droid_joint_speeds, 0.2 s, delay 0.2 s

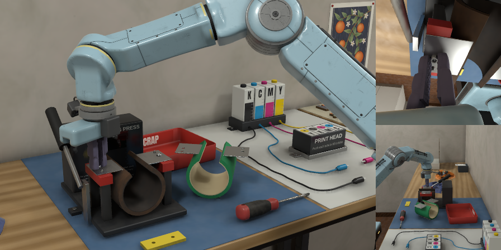R joints -30 45 35 71 -50 85 -163, 473 454 126, 0 0 -100, 39 -92 0, 10. Torso joints 416. Camera -409 760 497, 83 -47 -31, -49 -87 0

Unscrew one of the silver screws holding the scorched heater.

[0.00, 0.00, -0.01, -0.02, -0.01, 0.03, -0.02, 1.00, 0.001]
